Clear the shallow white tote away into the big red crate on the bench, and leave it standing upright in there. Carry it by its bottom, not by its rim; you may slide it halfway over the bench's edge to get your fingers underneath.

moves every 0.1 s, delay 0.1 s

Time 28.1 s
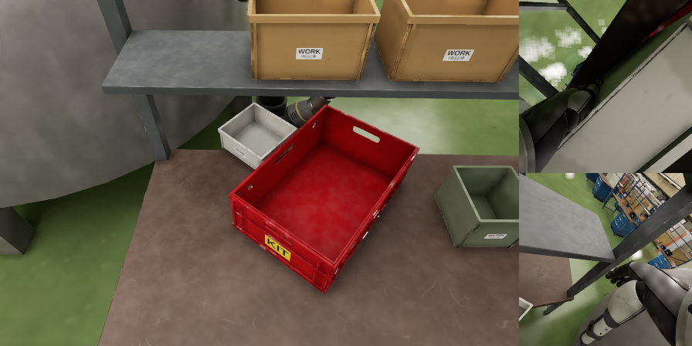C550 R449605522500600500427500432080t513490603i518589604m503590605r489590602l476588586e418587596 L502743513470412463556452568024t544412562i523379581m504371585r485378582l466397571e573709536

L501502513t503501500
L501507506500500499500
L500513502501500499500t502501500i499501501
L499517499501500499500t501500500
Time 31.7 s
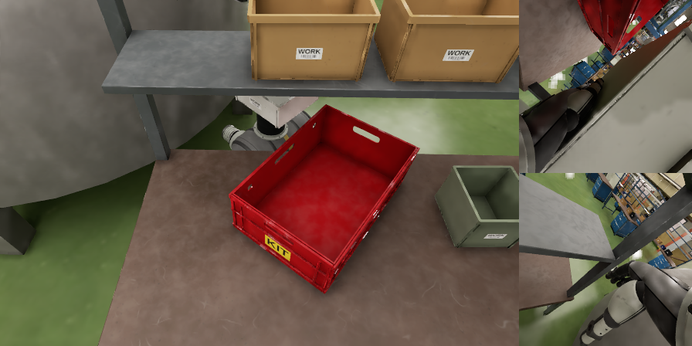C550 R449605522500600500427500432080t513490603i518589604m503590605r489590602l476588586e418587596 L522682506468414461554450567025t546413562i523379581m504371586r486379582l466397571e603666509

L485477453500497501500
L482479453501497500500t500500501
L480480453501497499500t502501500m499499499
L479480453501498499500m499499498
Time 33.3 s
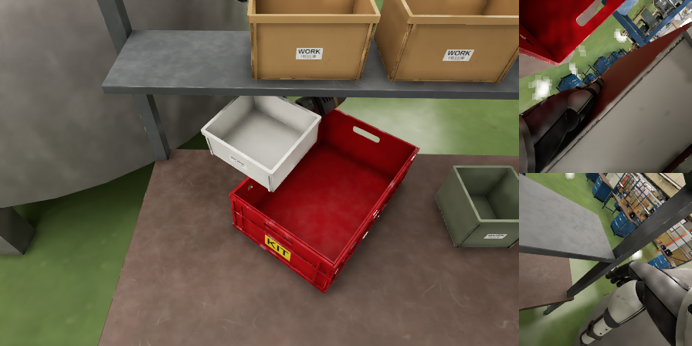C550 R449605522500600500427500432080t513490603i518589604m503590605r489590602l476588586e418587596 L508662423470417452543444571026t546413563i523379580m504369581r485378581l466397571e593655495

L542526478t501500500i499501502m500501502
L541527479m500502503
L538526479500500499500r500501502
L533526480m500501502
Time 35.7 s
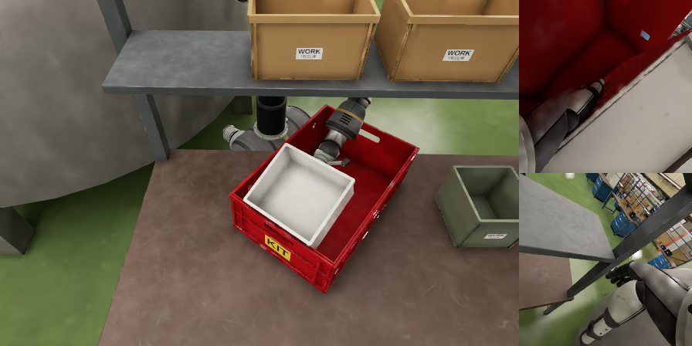C550 R449605522500600500427500432080t513490603i518589604m503590605r489590602l476588586e418587596 L535700401456437436530422555026t548414563i522381583m504371585r485375578l466397571e592661497

L502516502507500494500r501503503
L498513498507500495500t498499500m500500499
L496515496508500494500i500501501m500499499
L496516496508500494500t502500500i499499500m500501500
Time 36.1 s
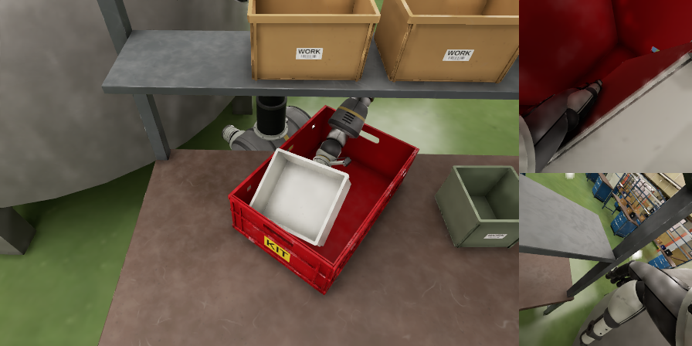C550 R449605522500600500427500432080t513490603i518589604m503590605r489590602l476588586e418587596 L536706402451448430523415547024t543412563i523380582m504371585r485378581l466396570e593661497

L496515495507500493500t503501500i499500500m500501501r500501502
L496515495507500494500t502500500
L496514495507500494500t502501500m500501501
L496514496507500494500t502500500
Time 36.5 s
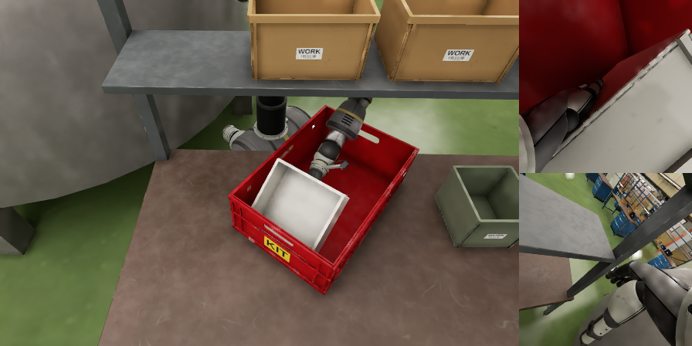C550 R449605522500600500427500432080t513490603i518589604m503590605r489590602l476588586e418587596 L534714400447461425515408537025t546412563i522380581m504371585r485378582l466397571e591663496

L496513495507500495500t499500500
L497512496506500496500
L497509497504500496500t501500500m500501501
L503505502504500496500
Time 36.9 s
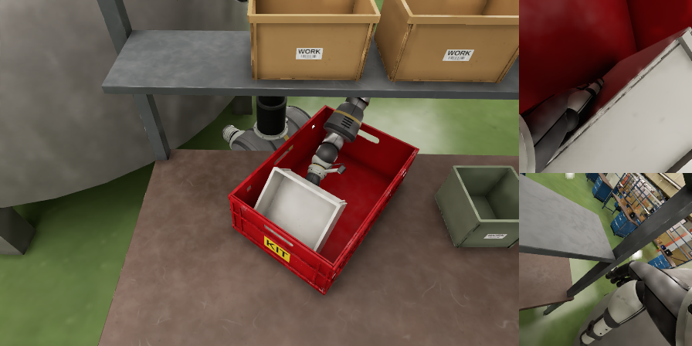C550 R449605522500600500427500432080t513490603i518589604m503590605r489590602l476588586e418587596 L533721398444474421507404527025t546413562i522379581m504371585r485378582l466397571e588665495

L510503510505500496500t501500500m500500501r500500499
L516503516505500496500m500499500r500500499
L518504519506500496500
L518505518506500495500t501500500
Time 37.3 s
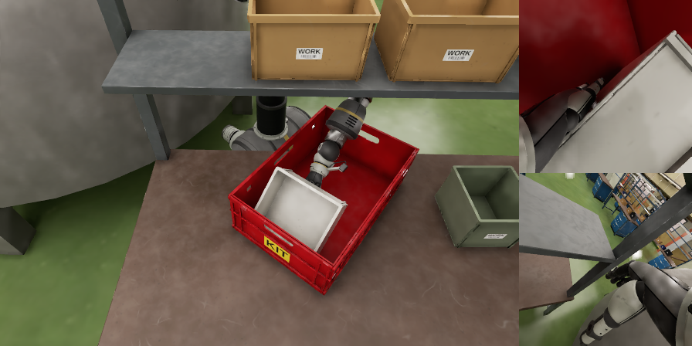C550 R449605522500600500427500432080t513490603i518589604m503590605r489590602l476588586e418587596 L536722401443482420502402521025t547413562i522380581m504371586r485379582l466397571e591659495

L517505515505500496500m500499498
L511505510503500497500
L505503504t501500500
Lt499500500m500499498
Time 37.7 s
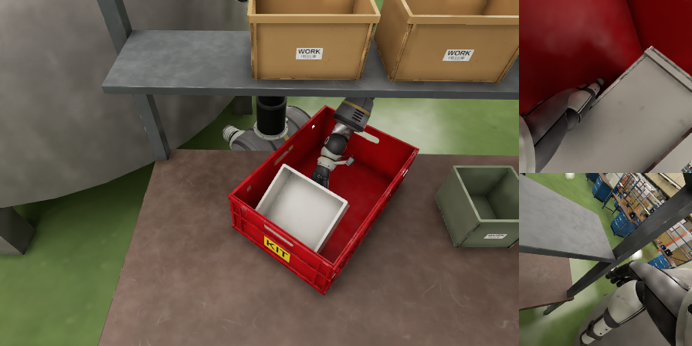C550 R449605522500600500427500432080t513490603i518589604m503590605r489590602l476588586e418587596 L543725408442491419496401514025t548413562i522380581m504371586r485379582l466397571e595652495

Lm500499498
Lt500500501
Lt499500500
Lt498500500i500503504m500499498r501504505l501502503
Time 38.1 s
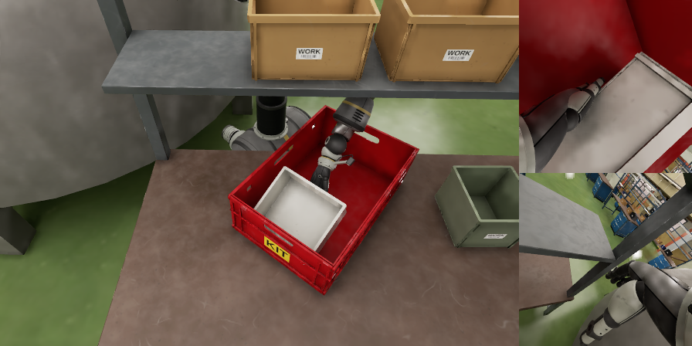C550 R449605522500600500427500432080t513490603i518589604m503590605r489590602l476588586e418587596 L543725408442491419496401514024t547413562i522380581m504373588r485379582l466397571e595652495

Lt499500500i498507508m499505505r502515513l503506507
Li498507508m499507507r502516513l504506507
Li498510509r502515511l503508508
Li498512509l502506505
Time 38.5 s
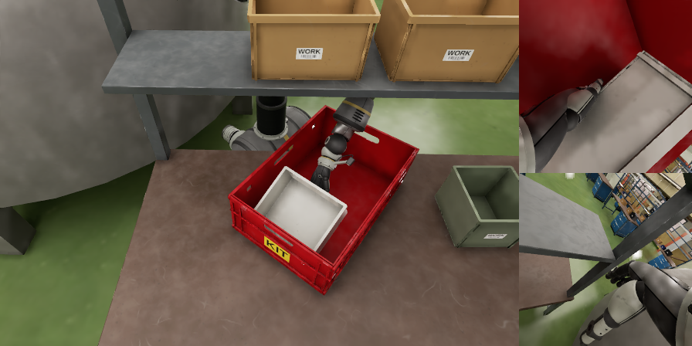C550 R449605522500600500427500432080t513490603i518589604m503590605r489590602l476588586e418587596 L543725408442491419496401514017t546412562i521386589m503380595r487393594l469402578e595652495

Li499512509
hold
Lm500500499
hold
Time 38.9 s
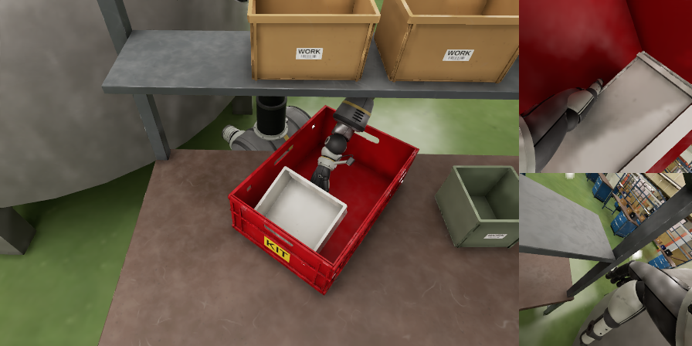C550 R449605522500600500427500432080t513490603i518589604m503590605r489590602l476588586e418587596 L543725408442491419496401514010t546412562i519398598m503381597r488398597l471407582e595652495

hold
L500505504502500499500m500497497
L501510509503500498500
L501514510504500497500
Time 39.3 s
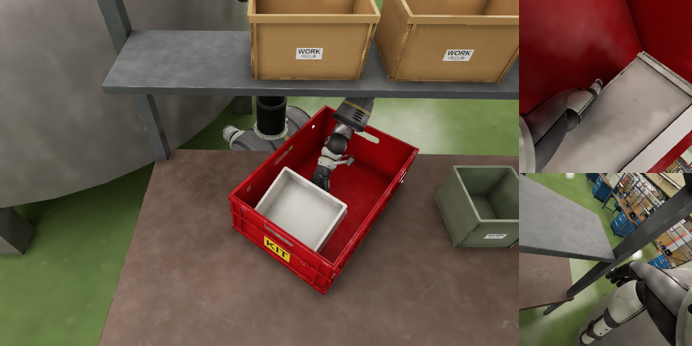C550 R449605522500600500427500432080t513490603i518589604m503590605r489590602l476588586e418587596 L543726409442492419495401513008t546412562i519399599m503384599r488398598l471407582e595651495

L502515509505500495500
L501515506506500495500i499500500
L501515502507500494500i499499499
L500514500507500494500i499498498
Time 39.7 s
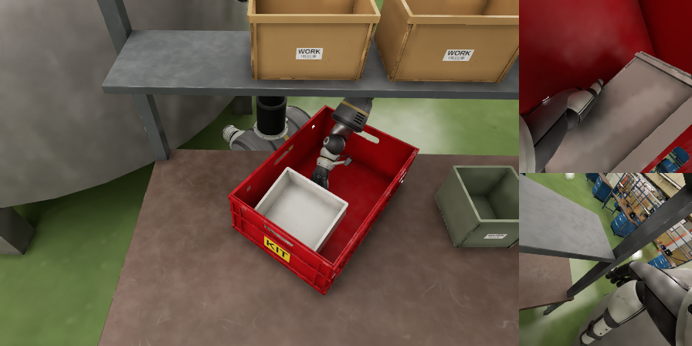C550 R449605522500600500427500432080t513490603i518589604m503590605r489590602l476588586e418587596 L544732412442501419489401506009t546413562i519399598m503383598r488398597l471407582e594652495

L499510500506500495500i500496497
L502508503i501492495m500492493
L505506506i502492495
L507505509i503493495
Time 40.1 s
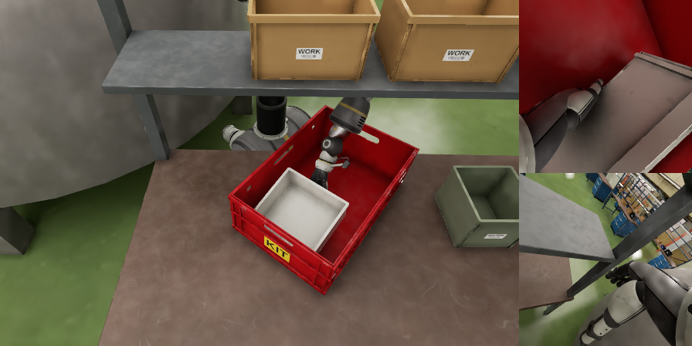C550 R449605523500600500427500432080t513490603i518589604m503590605r489590602l476588586e418587596 L544736413442511419483402499007t546413562i519395596m504390603r488398598l471407582e593652494

L508503510i503498498
L508503510i502501500
L507503509
L507504509
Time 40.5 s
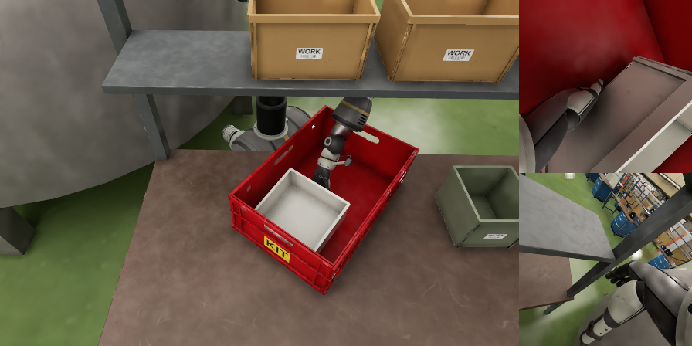C550 R449605523500600500427500432080t513490603i518589604m503590605r489590602l476588586e418587596 L547736416442511419483401499009t546413562i522392594m504390603r488398598l471407582e595650495

L507504510
hold
L503504504
hold
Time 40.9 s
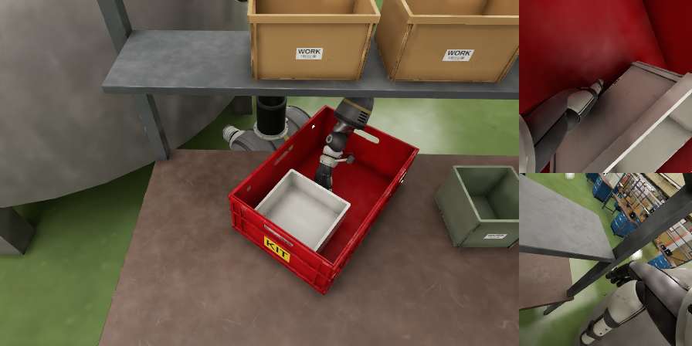C550 R449605523500600500427500432080t513490603i518589604m503590605r489590602l476588586e418587596 L548736418442511419483401499009t546413562i522393594m504391603r488398598l471407582e596648495

hold
L503502503500496500500
L505500504498491501500
L508500505498487501500
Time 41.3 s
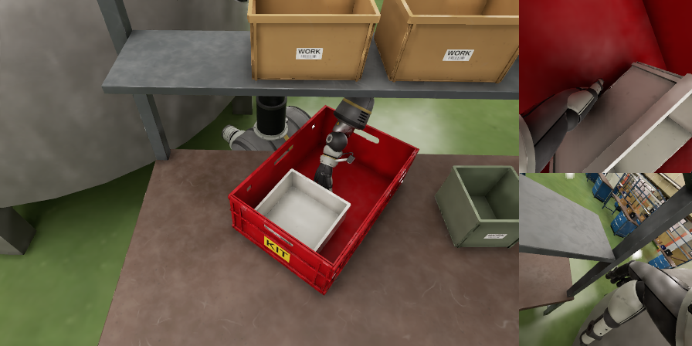C550 R449605523500600500427500432080t513490603i518589604m503590605r489590602l476588586e418587596 L549736418444510418483401499009t546413562i522393594m503390603r488398598l471407582e596648495

L511502506498485501500
L512502506498484501500r500502501
L513503505498484500500r501503501
L514503504498484499500m501491492r501505501
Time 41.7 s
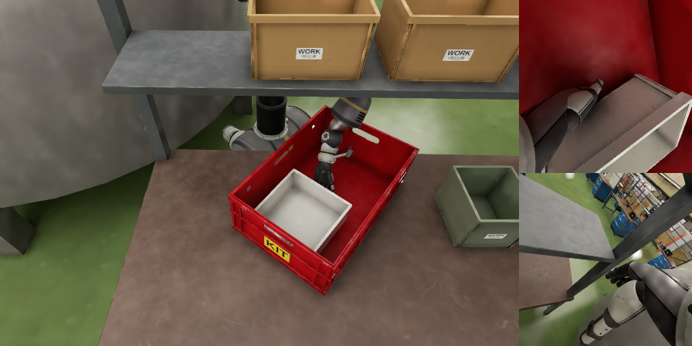C550 R449605523500600500427500432080t513490603i518589604m503590605r489590602l476588586e418587596 L554735420465506407486401499010t546413562i522393594m502387601r488397597l471407582e596648495

L515503503498484499500r501505502
L516503502499484499500r501504502
L518502501499483498500l501502502
L521502499500484497500r501500501l500501501
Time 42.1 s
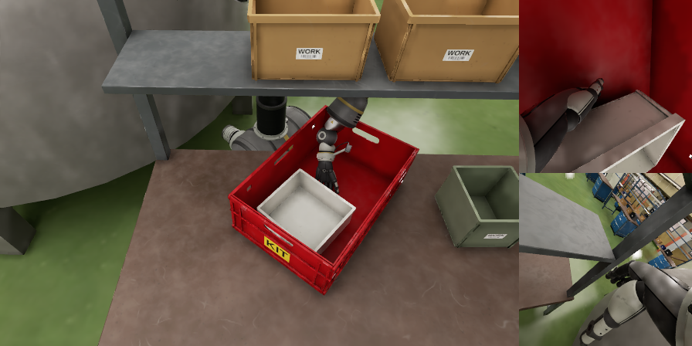C550 R449605523500600500427500432080t513490603i518589604m503590605r489590602l476588586e418587596 L561736420488504401485401498010t546413562i522393594m501388602r489401599l471407582e595650495

L523502496501484497500r500497499l500499500
L525502494502484497500r499497499
L527502492502485497500r499498499
L528502490503487497500l500499499
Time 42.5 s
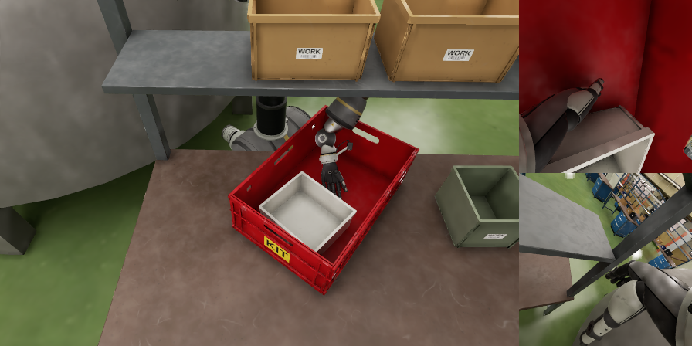C550 R449605523500600500427500432080t513490603i518589604m503590605r489590602l476588586e418587596 L571735418511505401482402493010t546413562i522393594m501388601r489399598l471408583e594651495

L526502490504489497500
L516502494
L506502498
L502502500500499500500
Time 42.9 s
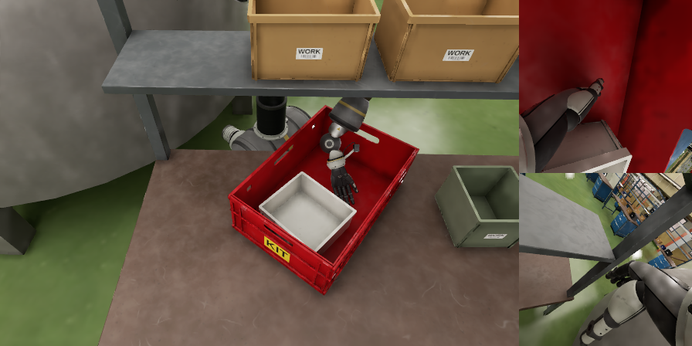C550 R449605523500600500427500432080t513490603i518589604m503590605r489590602l476588586e418587596 L579735415523509403480403486010t546413562i522393594m502388601r488399598l472409584e594651494

hold
hold
L502496500497496499500
L503489500493493498500
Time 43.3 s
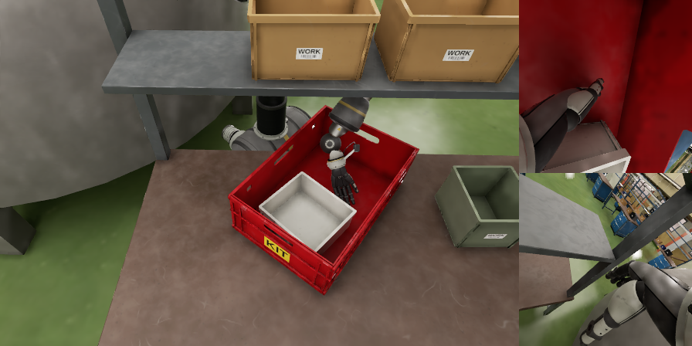C550 R449605523500600500427500432080t513490603i518589604m503590605r489590602l476588586e418587596 L579735415523509403481403486010t546413562i522393594m502387601r488399598l472409584e594651494

L503484500491490497500
L504482500490489496500
L504481501490488495500
L504479500489487495500
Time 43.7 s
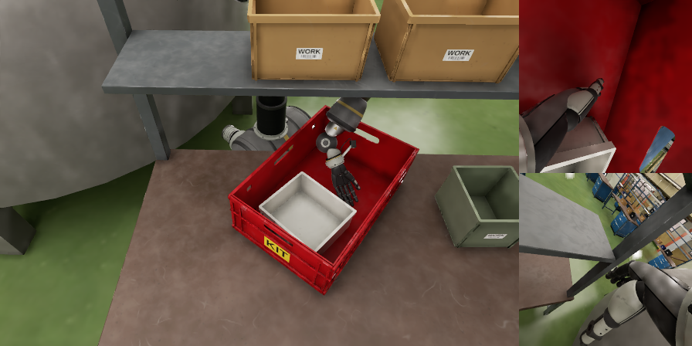C550 R449605523500600500427500432080t513490603i518589604m503590605r489590602l476588586e418587596 L582728415538495408477403496013t546413562i522393594m503381596r488399598l471409583e593653494

L503477500489487496500
L503474500489487496500
L500469499489487496500
L498465498489487497500
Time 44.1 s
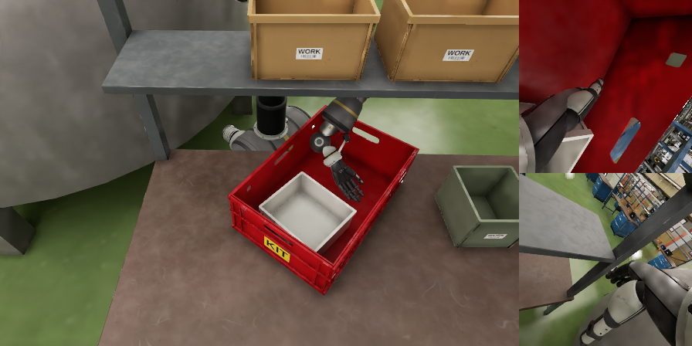C550 R449605522500600500427500432080t513490603i518589604m503590605r489590602l476588586e418587596 L584717416554478419471405506013t546413562i522393594m503381596r488399598l471408583e591654493

L496462498488488498500
L494460497487489498500
L492461497488490498500
L492463496489491499500
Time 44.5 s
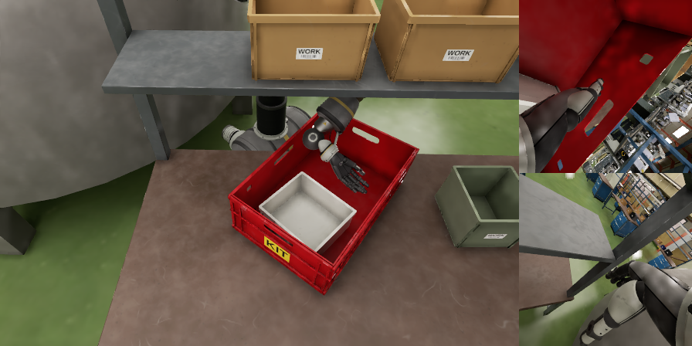C550 R449605522500600500427500432080t513490603i518589604m503590605r489590602l476588586e418587596 L582700415566463435466408518013t546413562i522393594m503381596r488399598l471408583e589653492

L492466496489492499500
L493471496490493499500
L496483498495496499500
hold
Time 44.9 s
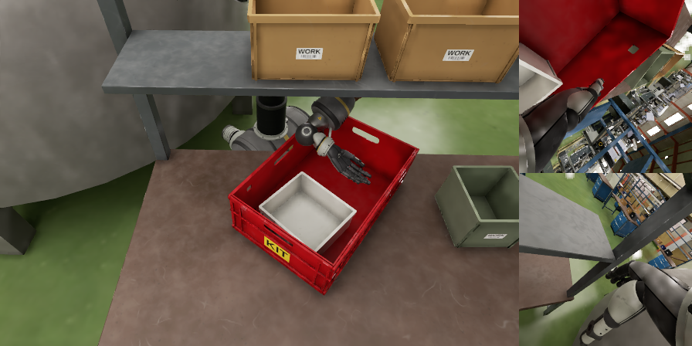C550 R449605522500600500427500432080t513490603i518589604m503590605r489590602l476588586e418587596 L579686414572454449462411527014t546413562i522393594m503381596r488399598l471408583e587654490

hold
hold
hold
L500500500
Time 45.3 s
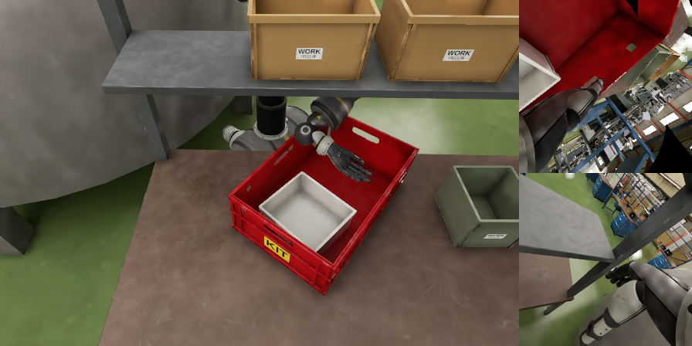C550 R449605522500600500427500432080t513490603i518589604m503590605r489590602l476588586e418587596 L579685414572453449462411527014t546413562i522393594m503381596r488399598l471408583e587654490

hold
hold
hold
hold
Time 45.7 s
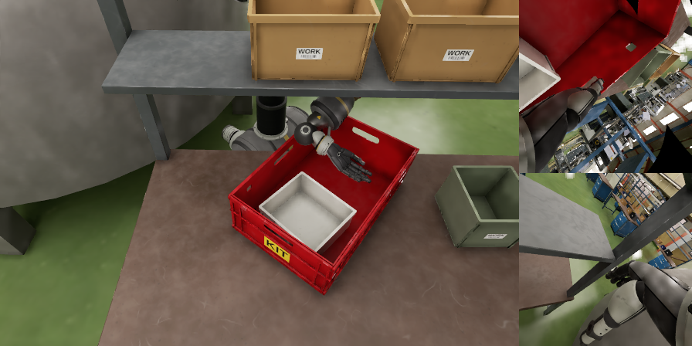C550 R449605522500600500427500432080t513490603i518589604m503590605r489590602l476588586e418587596 L579685414572453449462412527014t546413562i522393594m503381596r488399598l471408583e587654490

done
